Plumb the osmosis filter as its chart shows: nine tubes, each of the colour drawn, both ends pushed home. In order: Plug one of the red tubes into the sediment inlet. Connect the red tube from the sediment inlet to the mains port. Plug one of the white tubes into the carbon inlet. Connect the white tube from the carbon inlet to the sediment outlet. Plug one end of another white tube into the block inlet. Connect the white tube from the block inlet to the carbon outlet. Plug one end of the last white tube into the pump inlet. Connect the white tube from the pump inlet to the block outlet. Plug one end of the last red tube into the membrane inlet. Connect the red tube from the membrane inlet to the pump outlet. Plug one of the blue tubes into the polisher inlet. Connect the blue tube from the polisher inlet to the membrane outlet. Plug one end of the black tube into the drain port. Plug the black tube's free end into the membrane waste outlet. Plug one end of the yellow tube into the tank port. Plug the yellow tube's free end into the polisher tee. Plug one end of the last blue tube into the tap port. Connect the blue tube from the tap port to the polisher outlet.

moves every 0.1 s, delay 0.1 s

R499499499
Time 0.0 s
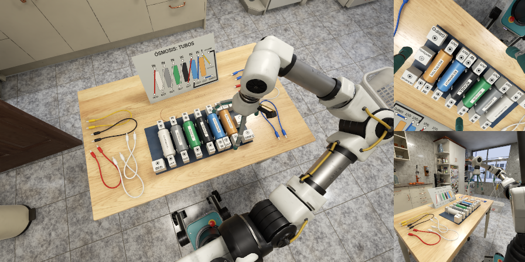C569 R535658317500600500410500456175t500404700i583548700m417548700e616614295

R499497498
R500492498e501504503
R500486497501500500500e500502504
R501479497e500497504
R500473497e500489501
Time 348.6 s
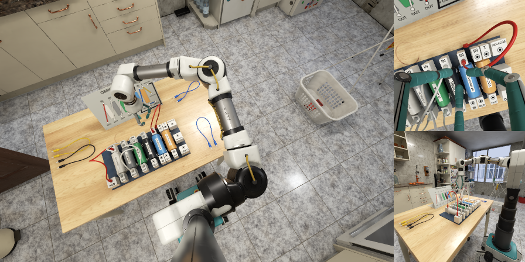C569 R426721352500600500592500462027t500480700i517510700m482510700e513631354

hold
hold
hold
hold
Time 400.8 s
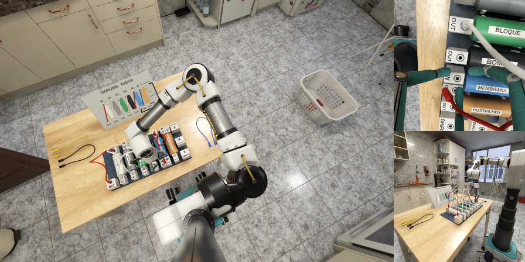C569 R440751301500600500499500600035t500476700i521512700m479512699e500635351

R489504511
R490505510
R491505508
R493505506
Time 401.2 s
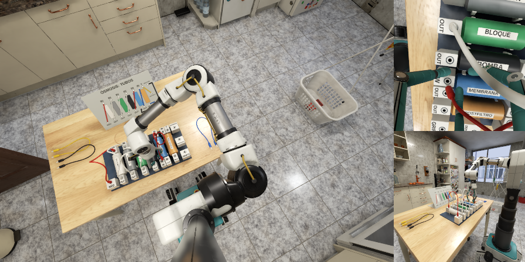C569 R436753306500600500499500600035t500476700i521512700m479512699e500638351

R495503504
hold
hold
hold
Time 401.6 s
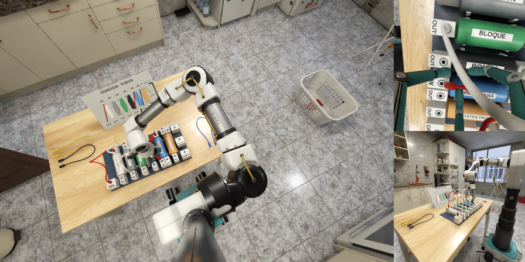C569 R435754308500600500499500600035t500476700i521512700m479512699e500639351

hold
hold
hold
hold
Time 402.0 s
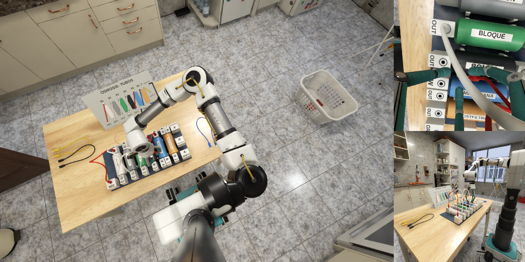C569 R435754308500600500499500600035t500476700i521512700m479512699e500639351

hold
hold
hold
R499501503500502500500t500502500i498499500m501499500e501498500
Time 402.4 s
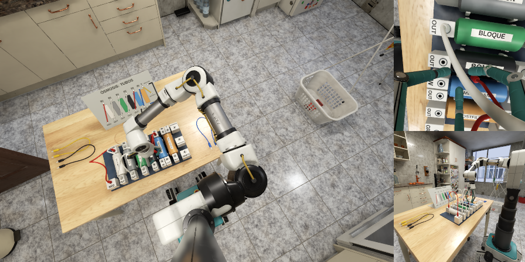C569 R435754308500600500499500600035t500476700i521512700m479512699e500639351

R497502507500504500500t500503499i496497499m504498499e502500501
R496503511500507500500t500509498i489493497m511494497
R495503513500509500500t500502500i498499500m503499500
R496505514500511500500t500503499i496498499m503498499
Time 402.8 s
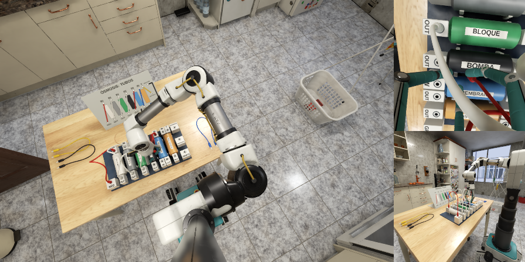C569 R434755311500600500504500600021t500482698i514508698m485508698e500639351

R496505515500512500500t500497501i504502502m496502502
R497506514500513500500m497502502
R498505513500512500500t500498501
R499505510500510500500m498502501
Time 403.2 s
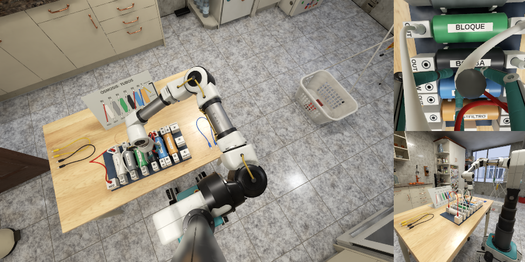C569 R433757316500600500518500598026t500480699i516509700m482510700e501641352

R499503507500507500500m499501500
hold
hold
Rm501499499
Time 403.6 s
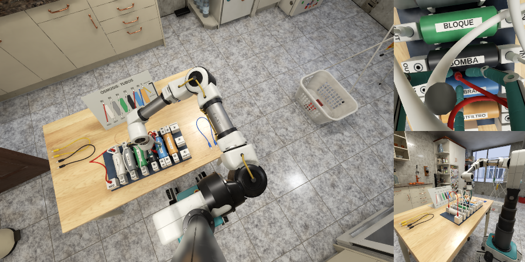C569 R433758318500600500526500597028t500480699i517509700m481511700e502642352

hold
hold
Rm501500500
Rt500501500i498499500m501499500
Rt500505500i495497500m504498500
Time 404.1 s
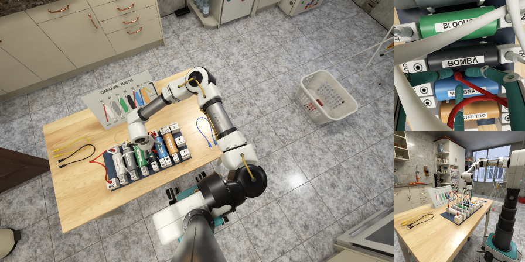C569 R433758318500600500526500597027t500480699i517509700m482510699e502642352

hold
Rt500505500i495497500m504498500
Rt500505500i495497500m504498500
Ri495497500m504498500
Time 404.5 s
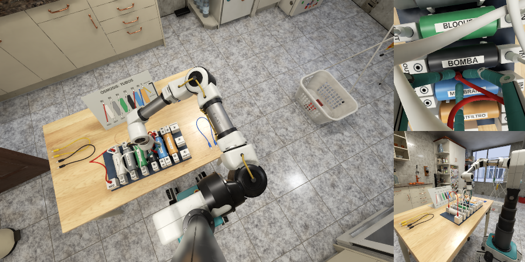C569 R433758318500600500526500597015t500486699i511506700m486508699e502642352

Rt500505500i495497500m504498500
Rt500505500i495497500m504498500
Ri495497499m504498500
Rt500505500i494497499m504498500
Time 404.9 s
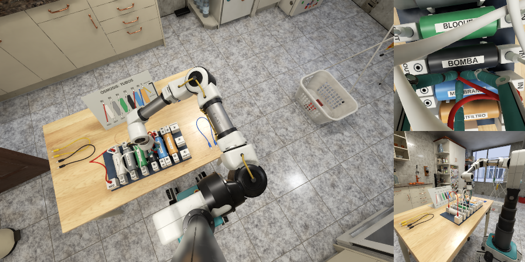C569 R433758318500600500526500597005t500490700i507504700m491505699e502642352

Rt500506499i493496499m504498500
Rt500503499i498498499m504497500
Rt500502499m505497500
Rm506497499
Ri497498498m502499499
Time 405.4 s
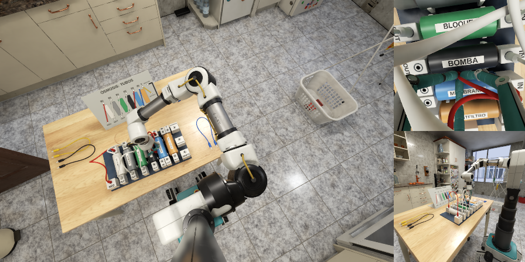C569 R433758318500600500526500597004t500490700i507504701m494503700e502642352

Rt500509497i489494495m509495496
Rt500515494i481490491m516491492
Rt500519492i475486488m522487489
hold
hold
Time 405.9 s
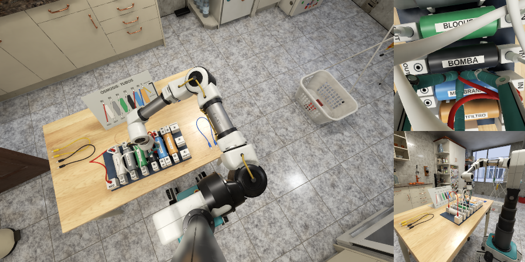C569 R433758318500600500526500597002t500491700i507504700m495504700e502642352

hold
R499494499
R498487499
R497479499
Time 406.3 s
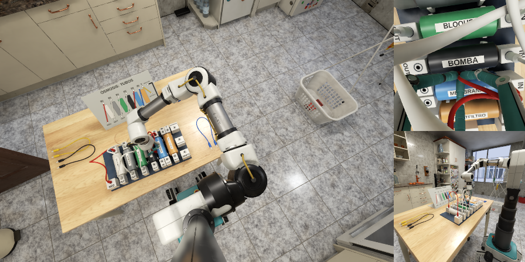C569 R433758318500600500526500597002t500491700i507504700m496504699e502642352

R497475497
R499473494500501500500
R502474491500502500500
R507476486500504500500
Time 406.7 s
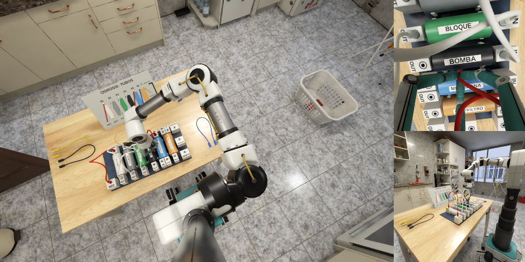C569 R432751318500600500526500597002t500491700i507504700m496504699e504637352

R511480481500506499500e504482498
R513485477500508499500
R512490474500509499500
R508495473500510499500
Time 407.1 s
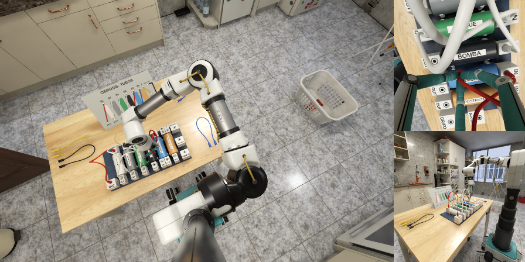C569 R435744313500600500532500595002t500491700i507504700m496504699e504631351

R504498474500510500500
R498501477500510500500
R494502481500509500500
R493502485499507500500
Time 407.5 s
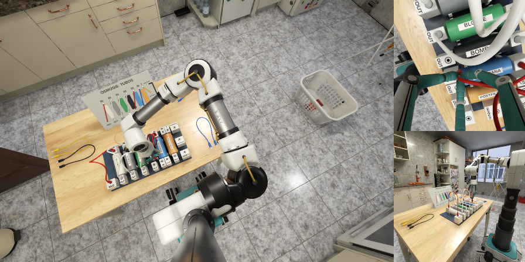C569 R437743305500600500542500591002t500491700i507504700m496504699e501629350

R494502489
R496501494500502500500
R498500497
hold
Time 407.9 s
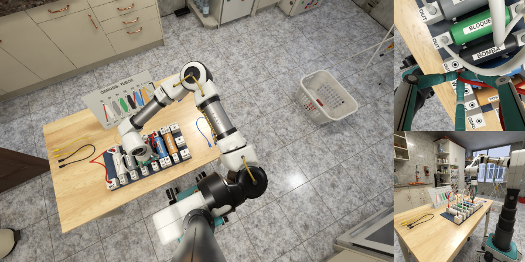C569 R435744301500600499548500588002t500491700i507504700m496504699e498630348

hold
R497502495
R494506492
R492509490
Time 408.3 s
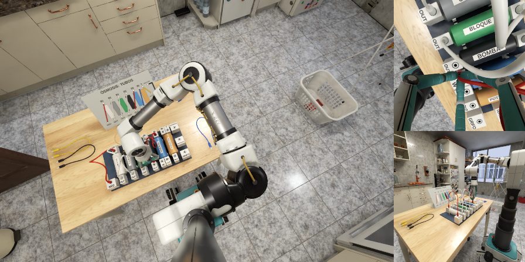C569 R435744300500600500548500588002t500491700i507504700m496505699e498630348

R493510491
R497510494
R500509496
R503508498
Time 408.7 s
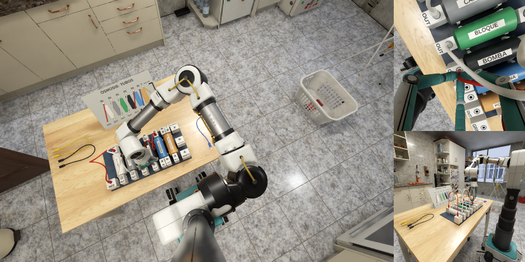C569 R433748298500600500548500588002t500491700i507504700m496505699e494632347

R504506499
R505504500
R505501500
R504500499
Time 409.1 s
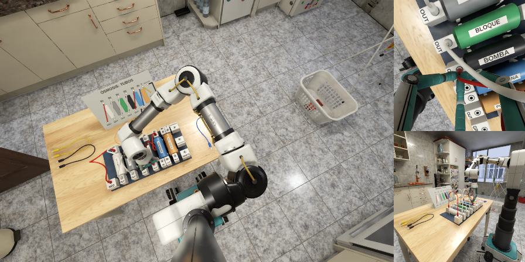C569 R435750298500600500548500588002t500491700i507504700m496505699e494634347

hold
R501500499
R500500499
hold
